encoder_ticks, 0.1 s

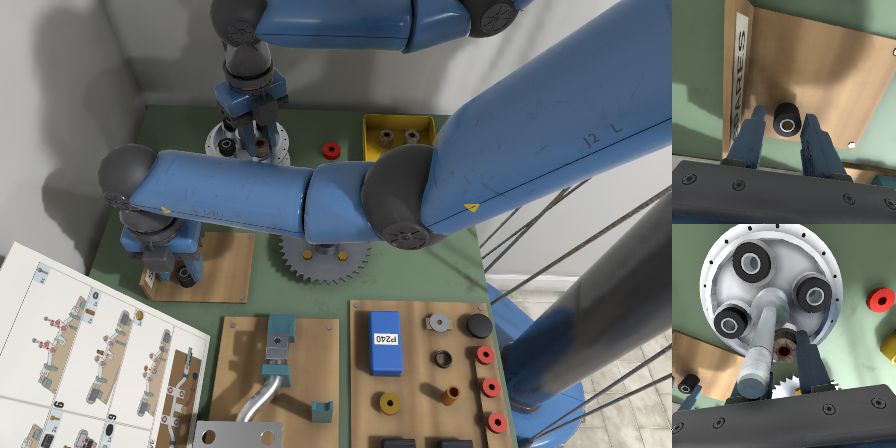R joints -28 30 66 0 -96 -117, 552 39 118, 0 0 -100, -57 -82 1, 27. L joints 5 27 57 0 -83 104, 589 263 38, 0 0 -100, -94 -33 0, 38. Torso joints 820. Base. Camera 273 512 676, 16 -54 -83, -94 -33 4
1724,2390,2795,2046,957,717,27,2108,2354,2692,2048,1099,3232,38,820,0,0,2048

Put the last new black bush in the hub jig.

1725,2397,2829,2046,917,716,17,2108,2359,2670,2049,1113,3233,17,821,0,0,2048
